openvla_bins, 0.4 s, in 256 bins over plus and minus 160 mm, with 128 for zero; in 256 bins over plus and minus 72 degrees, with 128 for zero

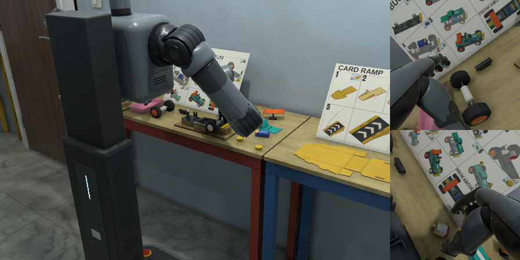R 116 -85 1685, 3 89 46, 16 -46 87, 37, tips 17 10 124, 27 83 125, 6 44 75, -13 40 67. L -168 -136 1785, 4 91 42, -58 36 -73, 96, tips 17 37 107, 32 -130 106, 6 -131 107, -21 -131 104. Base. Camera 673, -4 -91 -41

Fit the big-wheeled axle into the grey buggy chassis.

128 129 128 128 128 128 99 128 128 128 128 128 128 128 128 128 128 128 128 130 130 130 128 128 128 255 128 128 128 128 128 128 128 128 128 128 128 128 128 128 128
